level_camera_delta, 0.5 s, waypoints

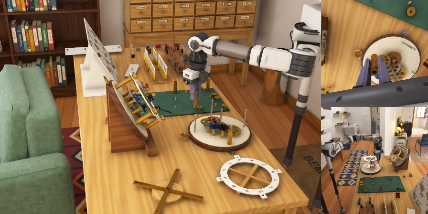R 149 695 1379, 0 100 0, 71 0 70, 15. Base. Camera 848, 1 48 88, 100 -2 0

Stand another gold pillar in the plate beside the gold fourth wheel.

R501503442500497500485 B500500500
